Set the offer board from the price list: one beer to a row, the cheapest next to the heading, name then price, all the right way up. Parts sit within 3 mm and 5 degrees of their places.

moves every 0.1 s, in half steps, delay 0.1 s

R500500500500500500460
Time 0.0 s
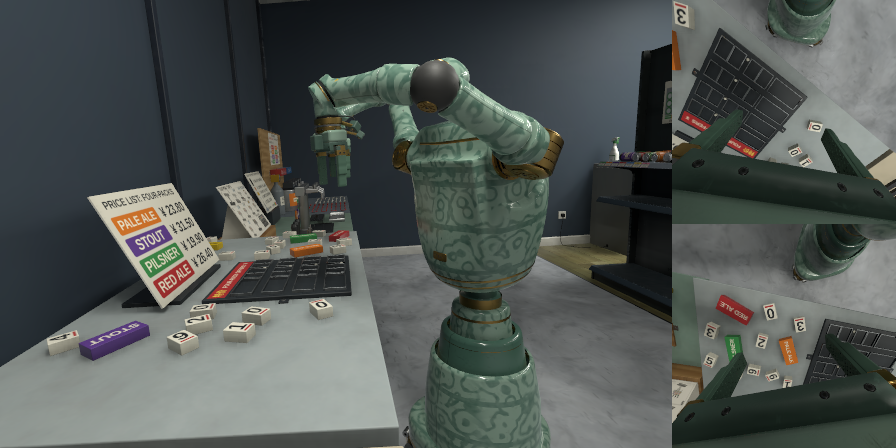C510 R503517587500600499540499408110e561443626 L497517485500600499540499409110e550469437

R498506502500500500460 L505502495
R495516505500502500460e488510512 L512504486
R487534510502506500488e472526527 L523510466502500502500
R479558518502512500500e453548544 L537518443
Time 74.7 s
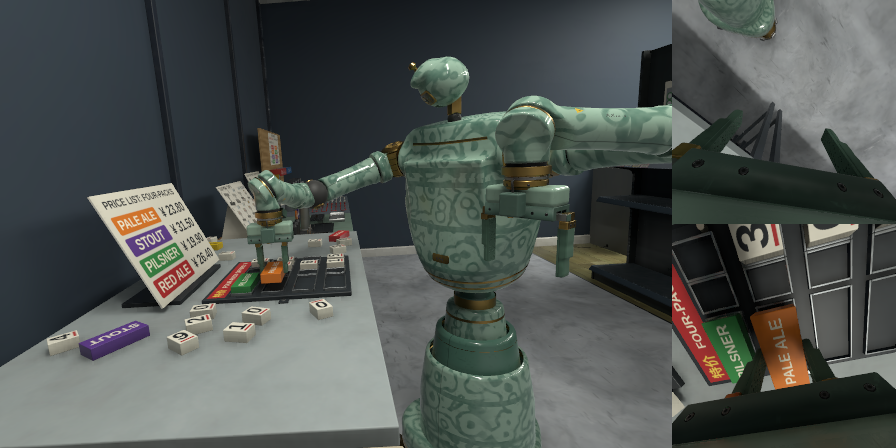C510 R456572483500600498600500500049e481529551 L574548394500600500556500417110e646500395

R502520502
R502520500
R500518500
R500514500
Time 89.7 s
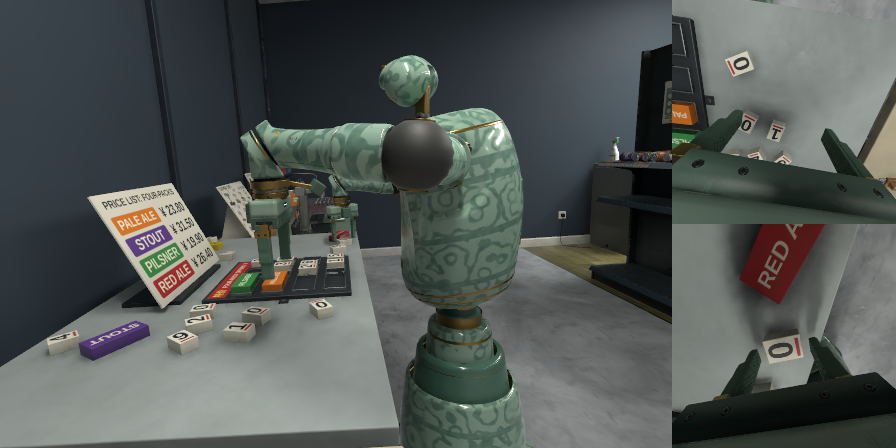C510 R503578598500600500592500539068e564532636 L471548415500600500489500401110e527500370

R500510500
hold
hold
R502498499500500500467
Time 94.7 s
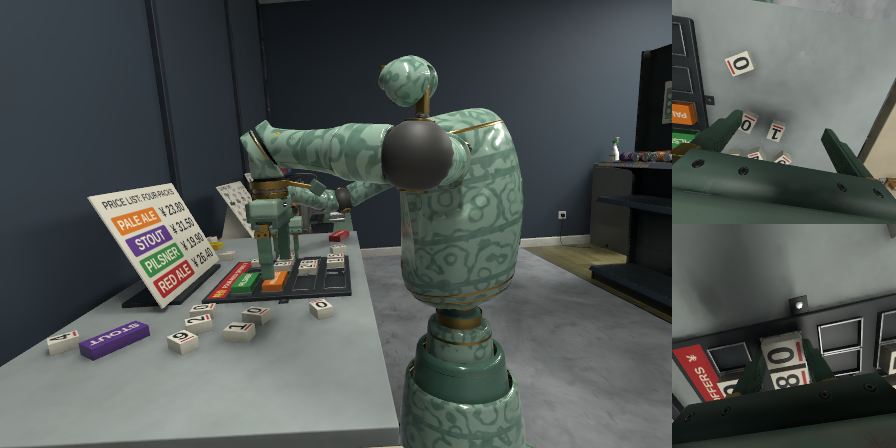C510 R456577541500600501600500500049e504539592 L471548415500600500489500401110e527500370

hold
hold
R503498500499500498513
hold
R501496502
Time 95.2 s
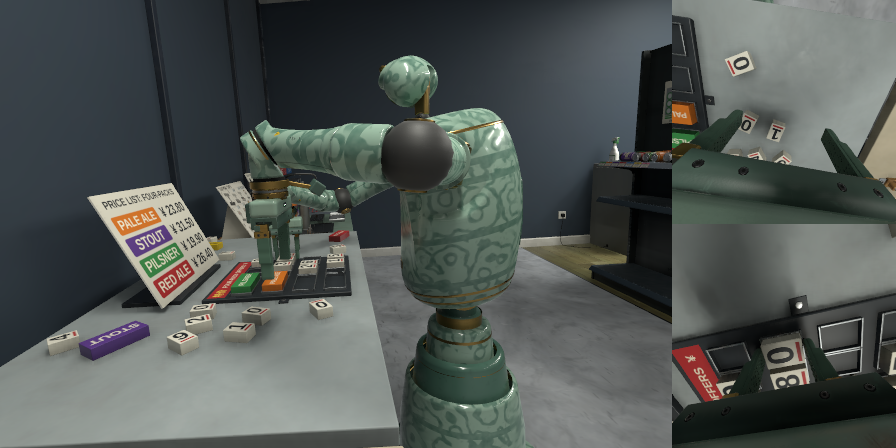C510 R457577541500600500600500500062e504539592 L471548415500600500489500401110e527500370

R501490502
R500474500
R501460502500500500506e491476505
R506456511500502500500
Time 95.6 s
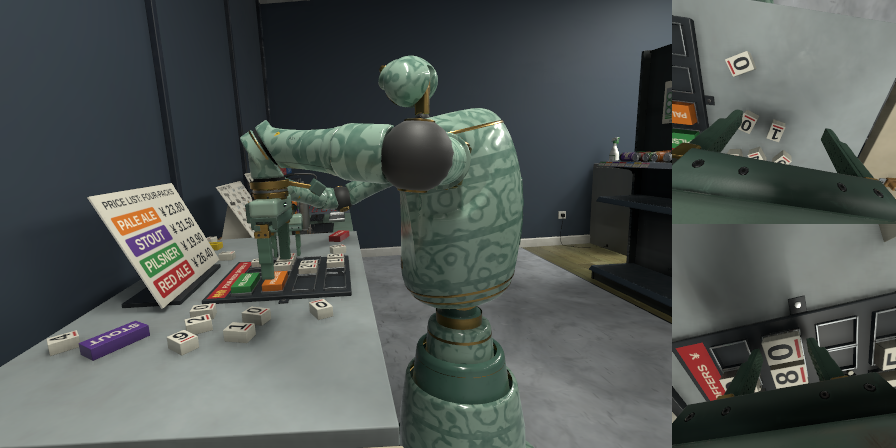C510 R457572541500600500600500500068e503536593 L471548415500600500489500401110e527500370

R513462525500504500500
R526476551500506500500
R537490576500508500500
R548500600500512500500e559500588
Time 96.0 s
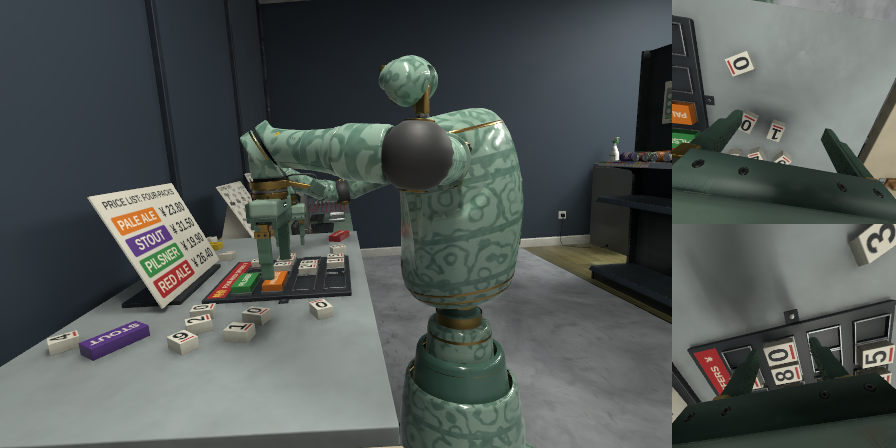C510 R461567550500600500600500496068e507532603 L471548415500600500489500401110e527500370

R557502616500514500500e577500594
R561500625500516497500e590494594
R561498625500516497500e598488588
R563500624500516497500e602484580
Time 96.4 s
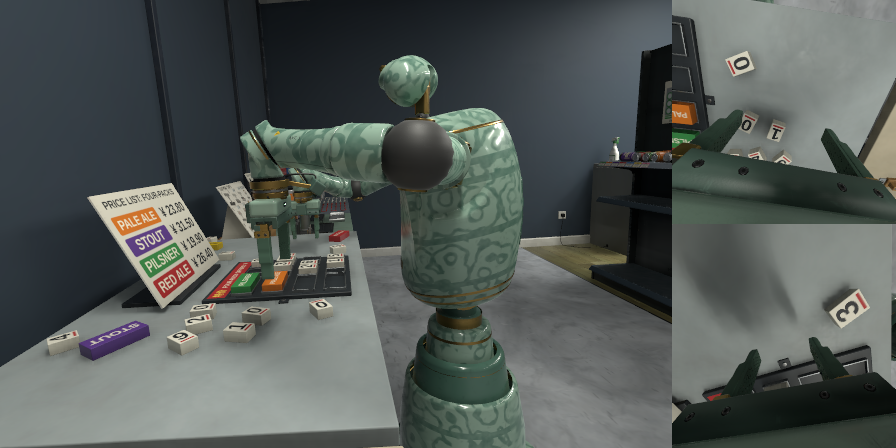C510 R473567575500600500599500485068e525531623 L471548416500600500489500401110e527500370

R561500625502514499500e608478572
R561502625502514499500e612472561
R561506625502516499500
R561510625502516499500
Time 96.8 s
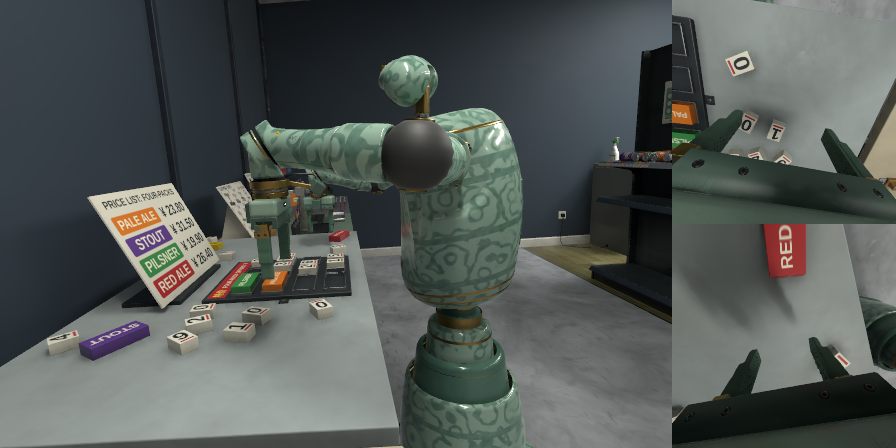C510 R485568601500600500597500474068e548526636 L471548416500600500489500401110e527500370

R559510622500514500500
R552510607500512500500
R544512588502510499500
R531516560502508499500
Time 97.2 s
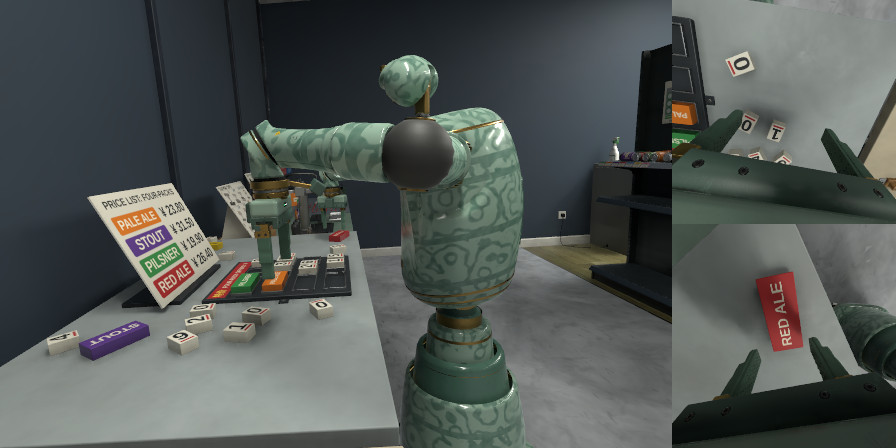C510 R496570623500600500594500466068e566511641 L471548416500600500489500401110e527500370

R518516537
R508512516500502500500
R504506505
R502502499
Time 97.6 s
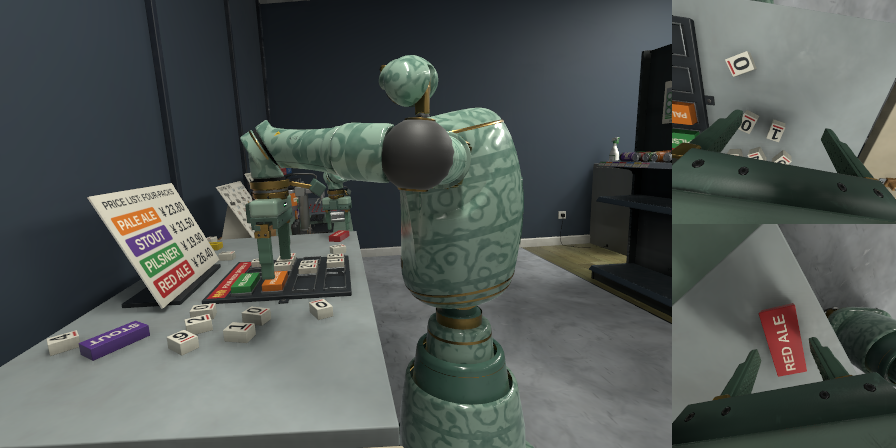C510 R498573628500600500593500464068e569507641 L471548416500600500489500401110e527500370

hold
R500500500
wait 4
R502508496
R501516494
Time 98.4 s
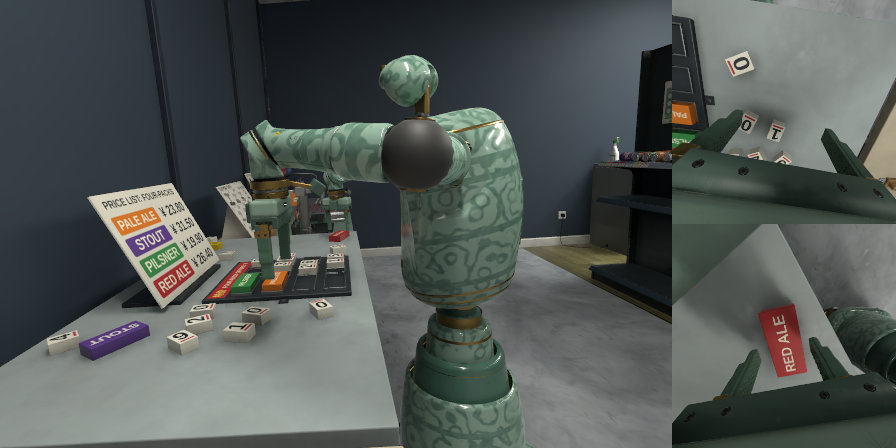C510 R498573628500600500593500464068e569508641 L471548416500600500489500401110e527500370

R502524496
R502526499
R502524499
R501516502
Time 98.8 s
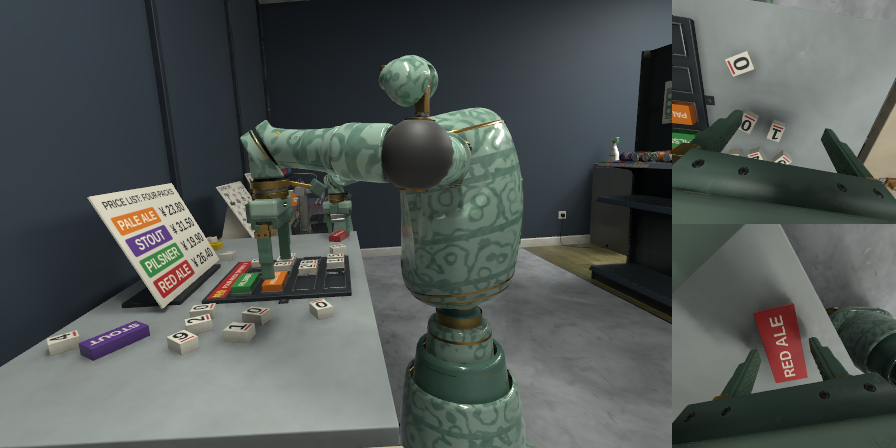C510 R499578627500600500593500464068e568510641 L471548416500600500489500401110e527500370

R500508500
hold
hold
R501500502500500500467
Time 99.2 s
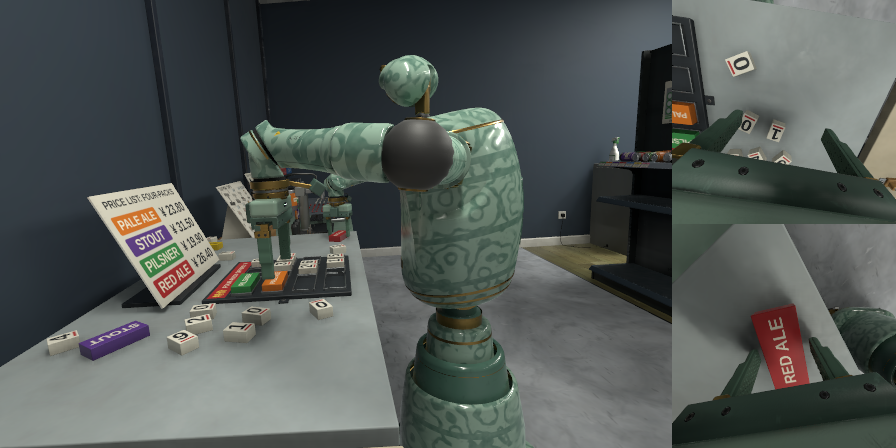C510 R498580627500600500593500464068e568510641 L471548416500600500489500401110e527500370

hold
hold
hold
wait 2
R502474499
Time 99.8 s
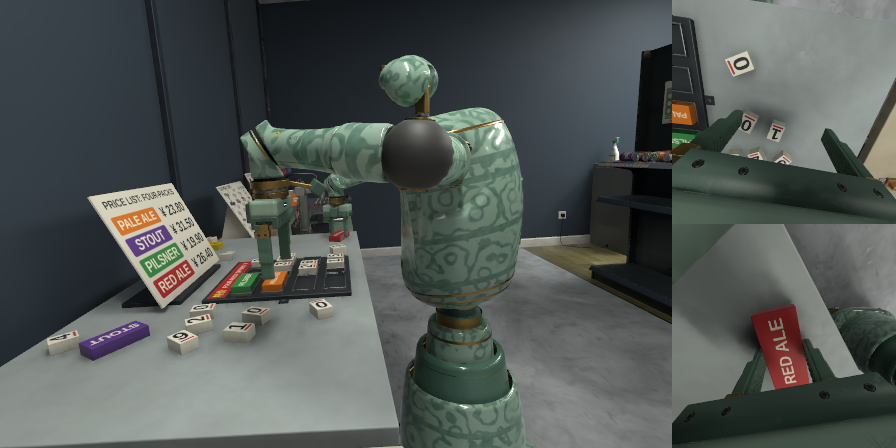C510 R499580627500600500593500464049e568510641 L471548415500600500489500401110e527500370

R500450497
R497440487
R494448471500498500500
R492458442500496500500
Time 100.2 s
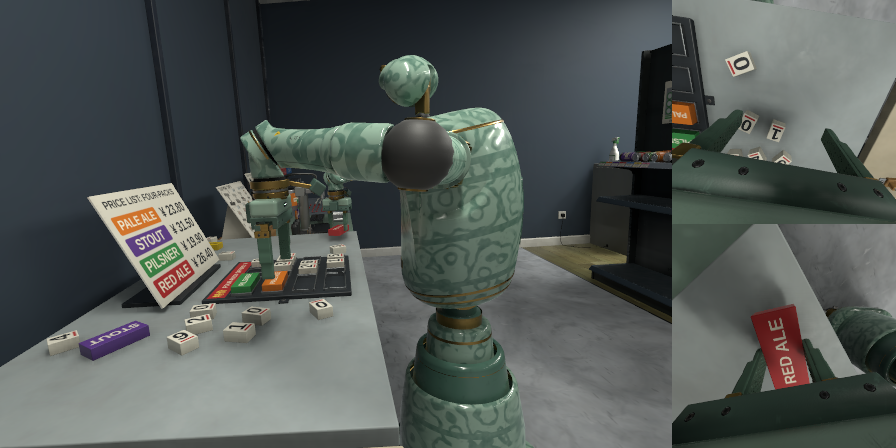C510 R498571626500600500593500464049e568508641 L471548415500600500489500401110e527500370

R487468412500494500500
R483478385500492500500
R479488367499490498500
R476494360499488498500
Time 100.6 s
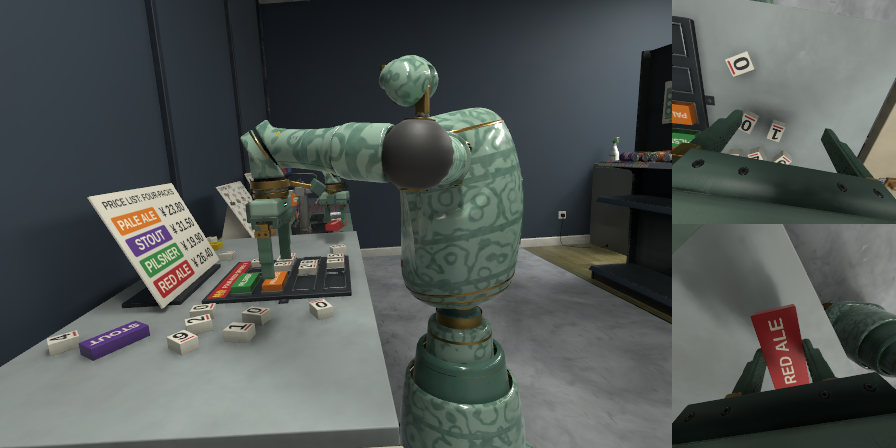C510 R495565606500600501595500468049e556520639 L471548416500600500489500401110e527500370

R476498357498490501500
R479498357498490501500
R479498357498490501500
R479498357499490498500
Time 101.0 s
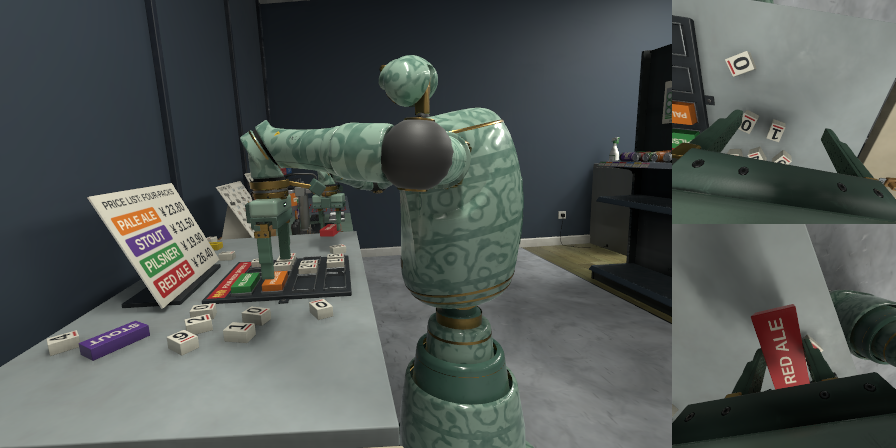C510 R490564577500600501597500476049e532529628 L471548416500600500489500401110e527500370

R479500357497490500500e387516412
R479500357497490500500e396514402
R480500359498490501500e406510391
R479498357498490501500e415504384
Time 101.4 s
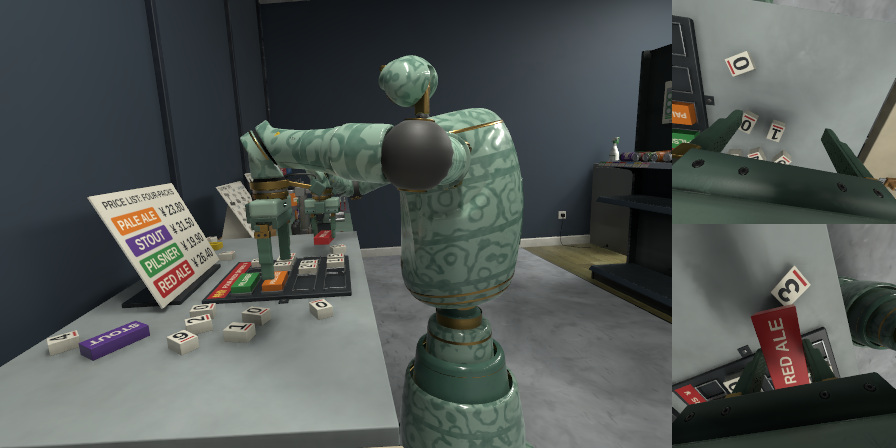C510 R486564547500600501599500484049e509530608 L471548416500600500489500401110e527500370

R479500357497490500500e428504378
R477500358497490500500e442504372
R477500358497490500500e456506368
R479502357496492501500e471508364
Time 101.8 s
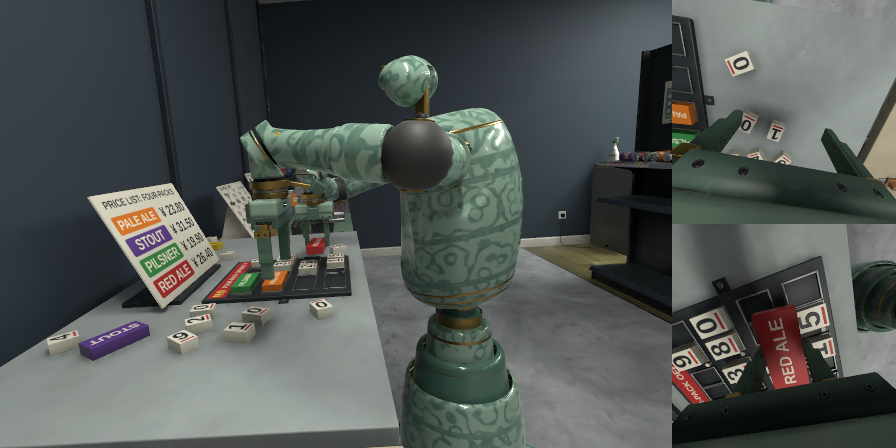C510 R481564518501600502600500491049e496530581 L471548415500600500489500401110e527500370

R478506360496492501500e487510364
R481510376497492503500e501514375
R485514396498492501500e507508398
R490518431e506502435
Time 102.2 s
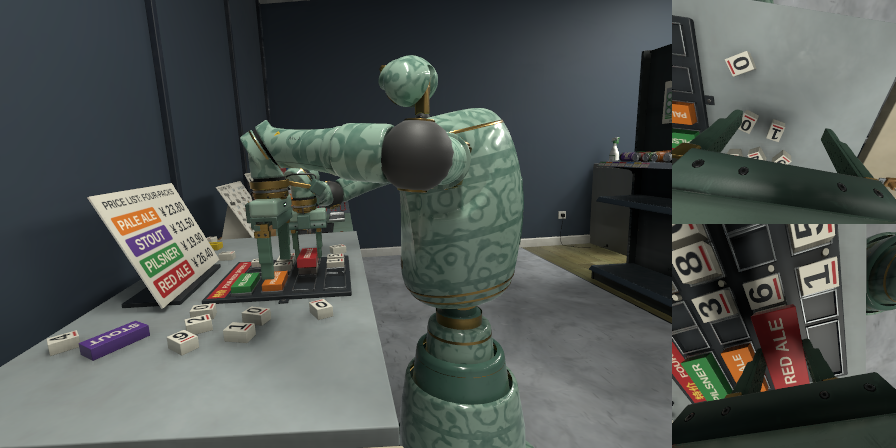C510 R477566491500600501600500498049e495531555 L471548415500600500489500401110e527500370

R493520459497498500500e506506464
R496514483e507510486
R499508496e503508497
hold
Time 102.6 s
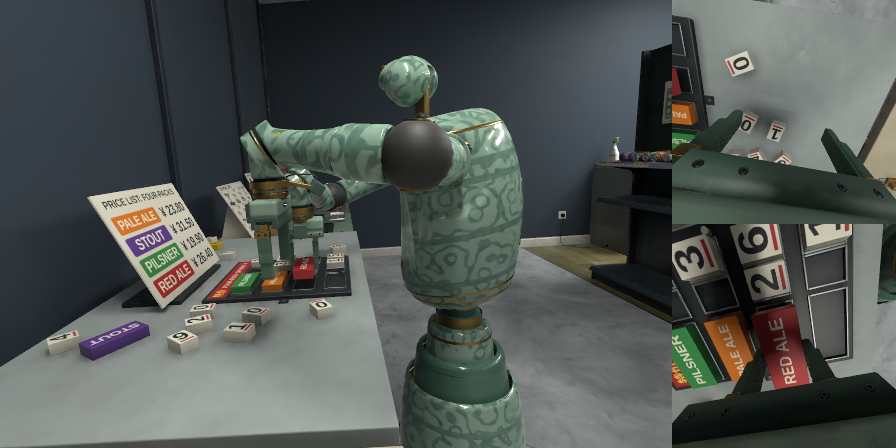C510 R476569483500600501600500500049e496531550 L471548415500600500489500401110e527500370

hold
hold
hold
R500508503
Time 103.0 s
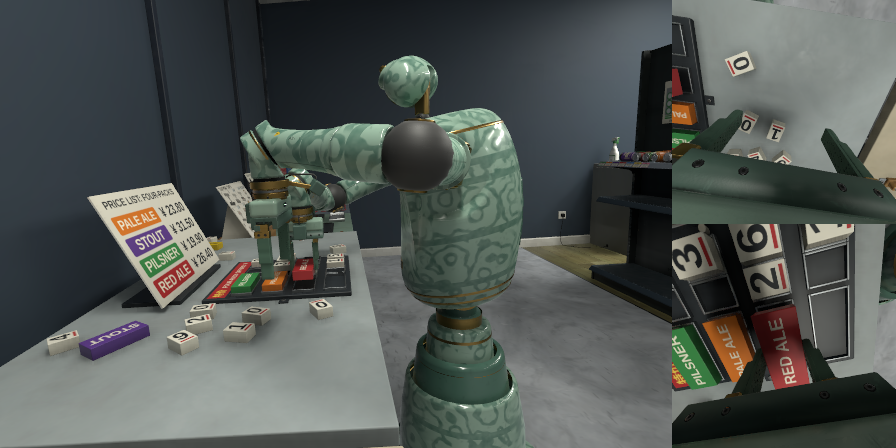C510 R476569483500600500600500500049e496532550 L471548415500600500489500401110e527500370

R498518504
R497522503
R500522500
R501520502
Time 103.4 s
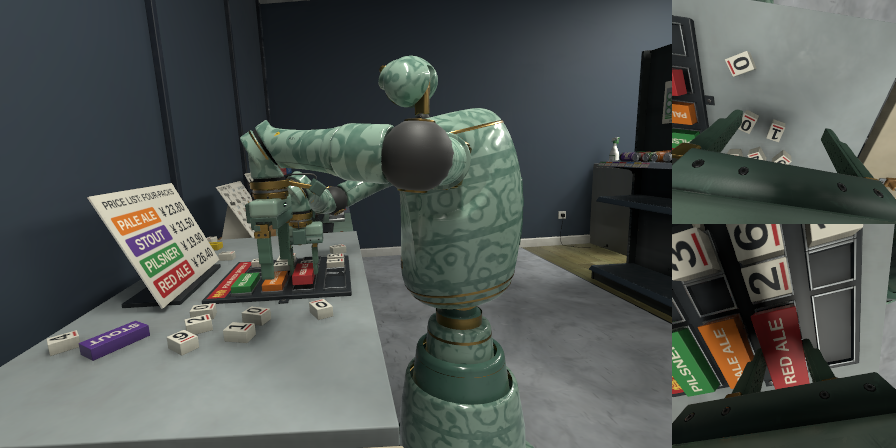C510 R475573483500600500600500499049e497535550 L471548415500600500489500401110e527500370

R501516502
R501514502
R502512499
R500508500
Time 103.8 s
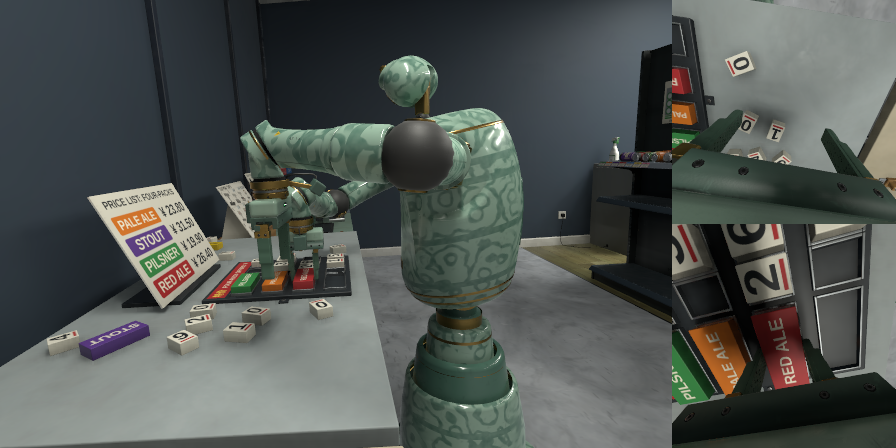C510 R475577483500600500600500500049e498537550 L471548415500600500489500401110e527500370

hold
hold
R501500502498500501513
R501498502
R501496502
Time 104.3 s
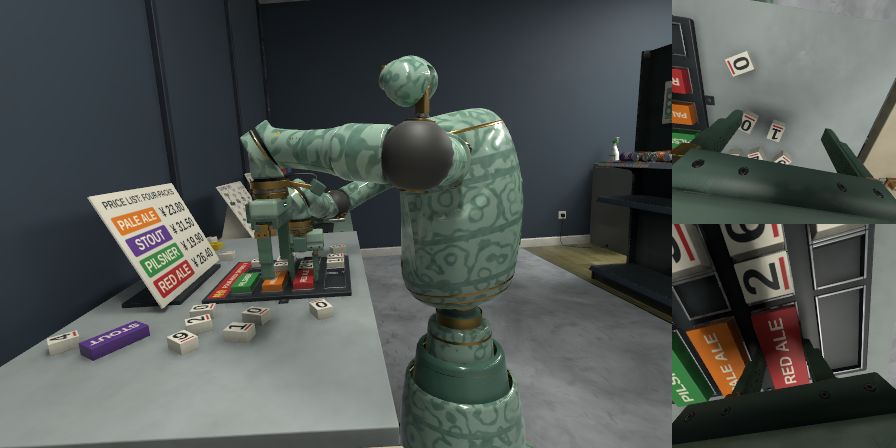C510 R475577483500600500600500500062e498537551 L471548415500600500489500401110e527500370

R500490500
R500476500
R501460502500500500506
R505456512500498500500
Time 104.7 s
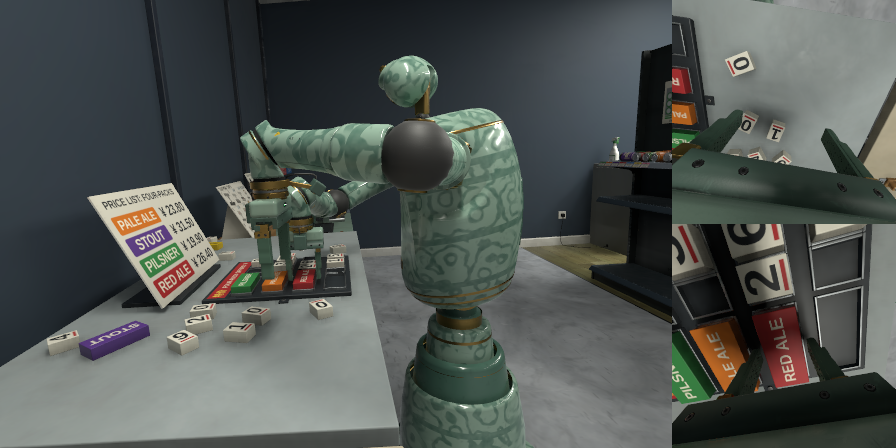C510 R475574483500600500600500500068e496534551 L471548415500600500489500401110e527500370

R507460525500496500500
R513476551502494499500e492490550
R519490577502490499500e497504575
R526498601500488500500e504510603
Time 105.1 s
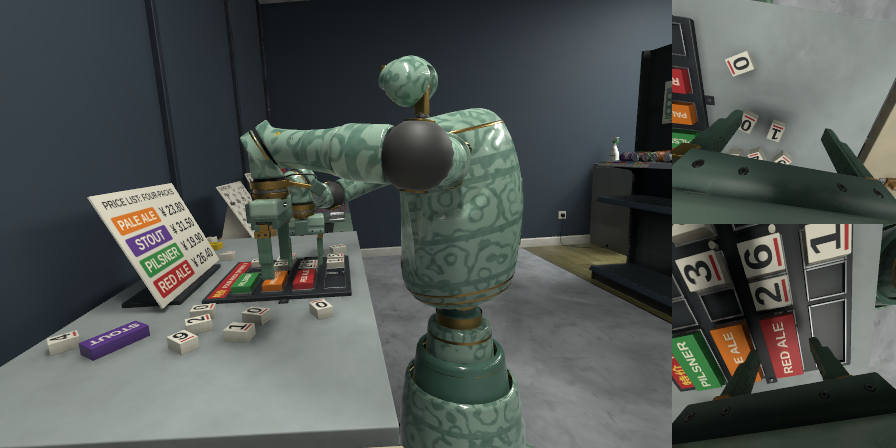C510 R477567491500600500600500503068e494531561 L471548415500600500489500401110e527500370

R529500618500486500500e511508618
R533500625500484497500e523506623
R534502627502484496500e534506620
R533500625502484499500e544506617
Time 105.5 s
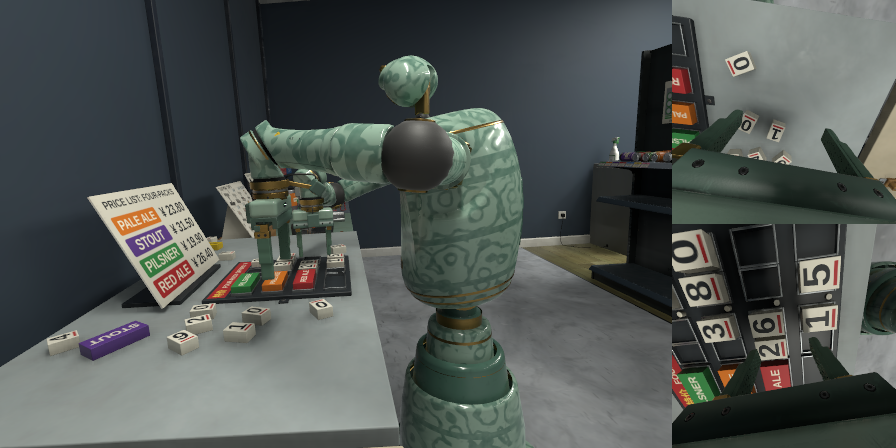C510 R483567515499600499599501513068e499533586 L471548415500600500489500401110e527500370

R533502625502484499500e554506616
R533504628502484499500e567506610
R533506628503484497500e580506607
R534508627503484497500e592508600
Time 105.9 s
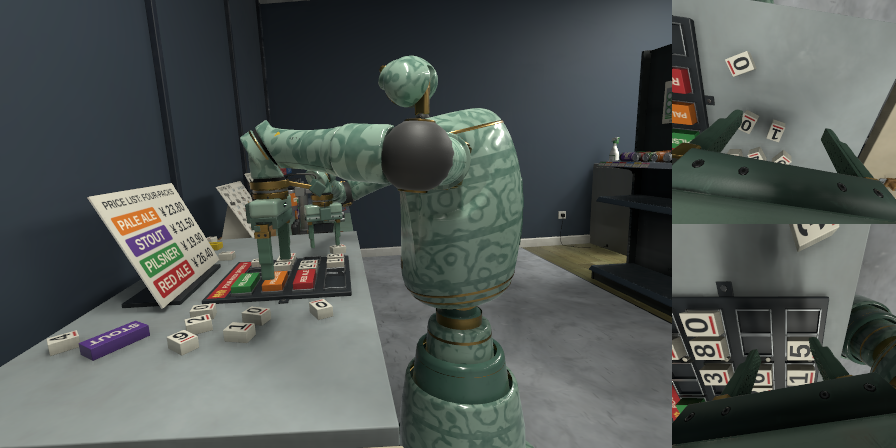C510 R489567541499600499597501524068e513535610 L471548415500600500489500401110e527500370

R532512624502484499500e602508590
R529516611502486499500e599508574
R524516592502488499500e587506556
R516518564503492500500e563508533
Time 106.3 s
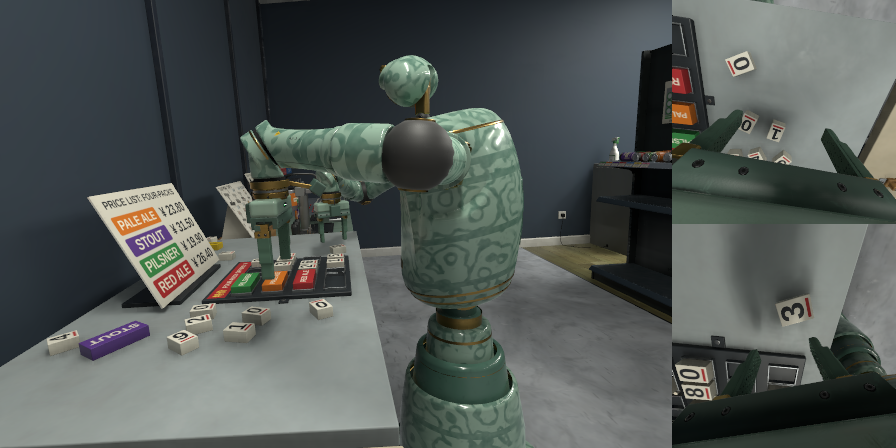C510 R495570564500600499594500534068e533537625 L471548416500600500489500401110e527500370

R510518538503494500500
R504514517
hold
R501502502
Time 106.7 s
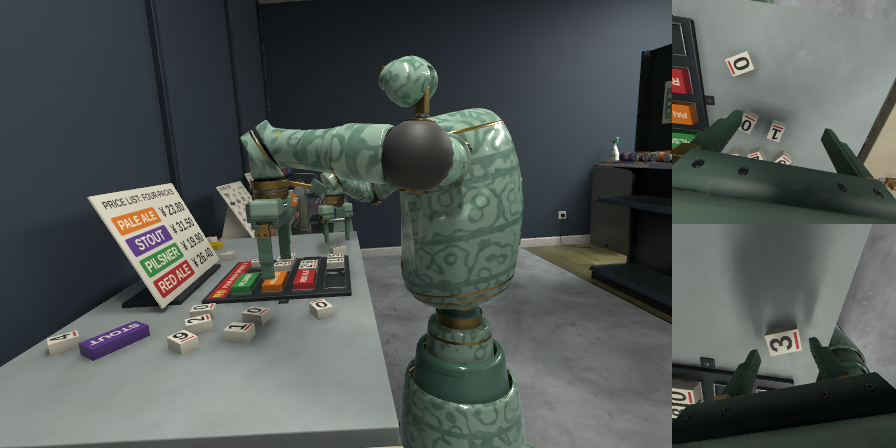C510 R497573571500600500593500538068e538538627 L471548415500600500489500401110e527500370

hold
hold
hold
R500508500
R500518500
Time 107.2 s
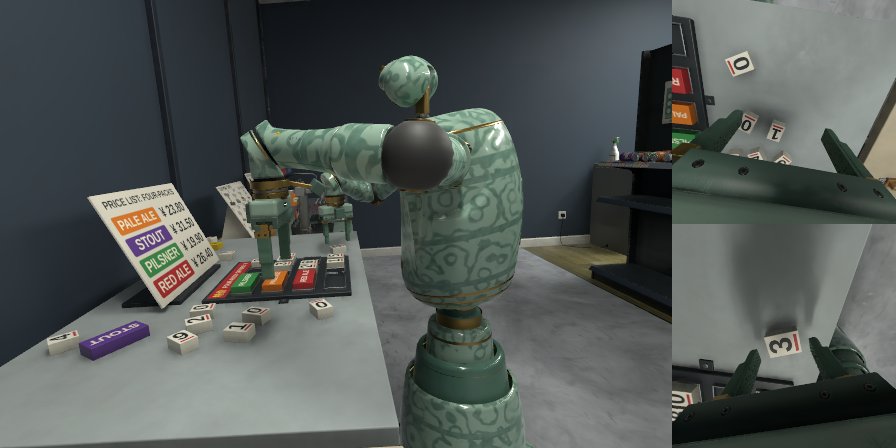C510 R497573571500600500593500538068e539539627 L471548415500600500489500401110e527500370

R502526499
R502526499
R500522500
R500518500
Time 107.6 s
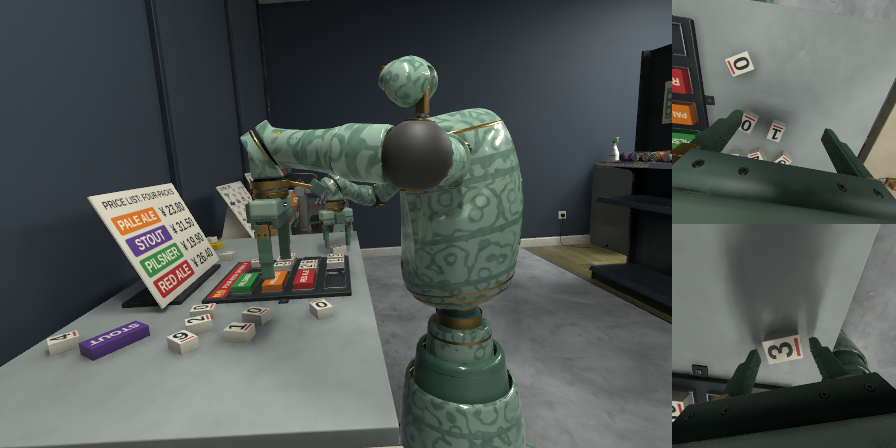C510 R497578571500600500593500538068e541542626 L471548415500600500489500401110e527500370

hold
hold
hold
R500500500500500500467
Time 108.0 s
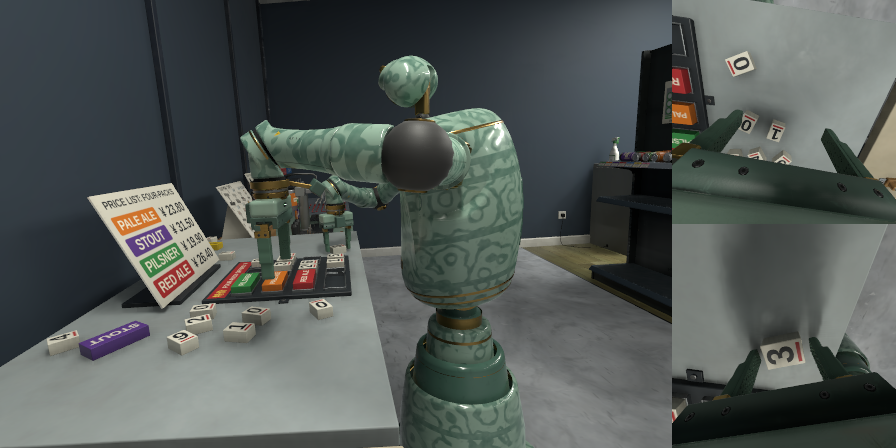C510 R497580571500600500593500538068e541543626 L471548415500600500489500401110e527500370

hold
hold
hold
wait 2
R501474502
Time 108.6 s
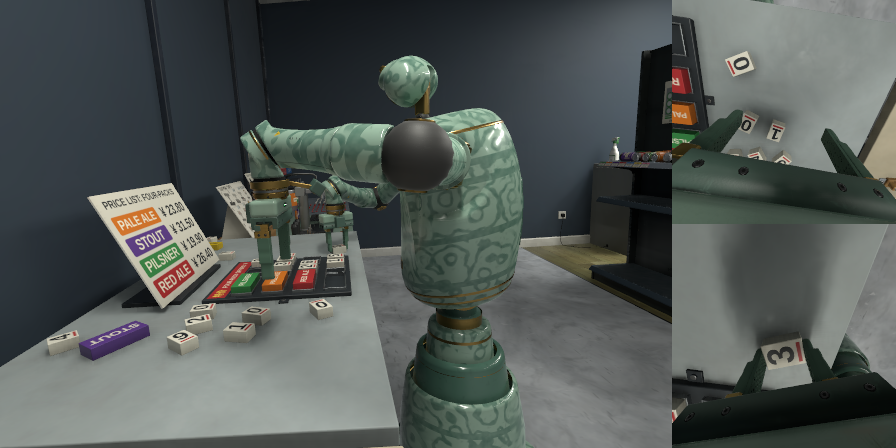C510 R497580571500600500593500538049e541543626 L471548415500600500489500401110e527500370

R502450499
R500442487500502500500
R500448472499506498500
R498458444499510498500e437476477
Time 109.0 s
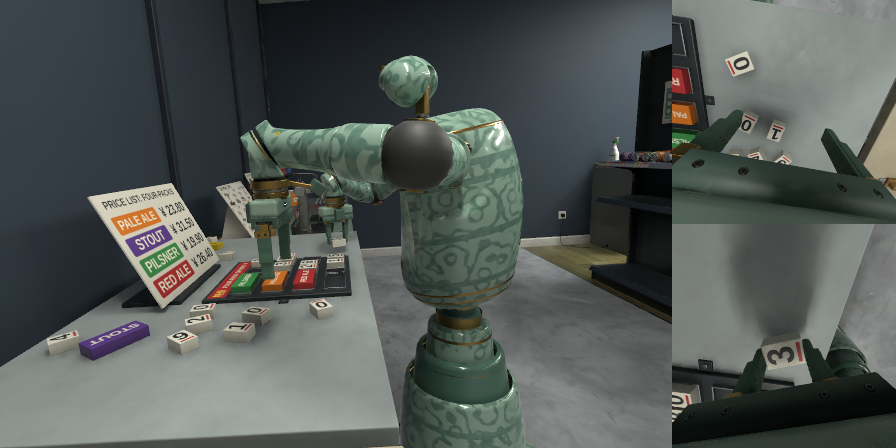C510 R497571570500600500593500537049e535535627 L471548416500600500489500401110e527500370

R498468419500514500500e418482456
R497478392500518500500e401484433
R495484374499520498500e393484414
R496490366497522500500e398486397
